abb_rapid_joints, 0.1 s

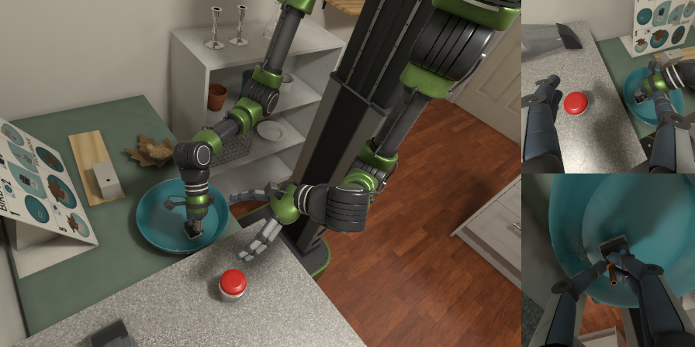R joints -23 13 82 30 -72 125, 526 24 855, -2 -4 -100, -26 -96 5, 1, tips 0 -9 145, 12 9 147, -12 9 147. L joints 20 -2 125 66 -107 56, 521 198 1079, 69 -33 -64, -43 -90 0, 126, tips 0 75 145, 12 -74 147, -12 -74 147. Torso joints 704. Base. Camera 802 470 1650, -52 -47 -72, -79 58 19
T_ROB_R: MoveAbsJ [-23.4,13.4,81.6,29.9,-72.1,125.3], vmax, fine, tool0;
T_ROB_R: g_MoveTo 1.0;
T_ROB_R: Set_thumb [0.0,-9.3,145.3];
T_ROB_R: Set_index [11.5,8.9,146.9];
T_ROB_R: Set_middle [-11.5,8.7,146.8];
T_ROB_L: MoveAbsJ [19.9,-2.0,124.6,65.7,-107.3,56.3], vmax, fine, tool0;
T_ROB_L: g_MoveTo 126.1;
T_ROB_L: Set_thumb [0.0,75.2,145.4];
T_ROB_L: Set_index [11.5,-74.1,146.5];
T_ROB_L: Set_middle [-11.5,-74.1,146.5];
Set_torso [704.5];
Set_base [0.0,0.0,0.0];

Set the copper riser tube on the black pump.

T_ROB_R: MoveAbsJ [-23.7,13.8,79.9,29.5,-71.1,124.9], vmax, fine, tool0;
T_ROB_R: g_MoveTo 0.0;
T_ROB_R: Set_thumb [0.0,-5.2,143.8];
T_ROB_R: Set_index [11.5,5.7,145.3];
T_ROB_R: Set_middle [-11.5,5.5,146.1];
Set_base [0.2,-0.1,0.0];
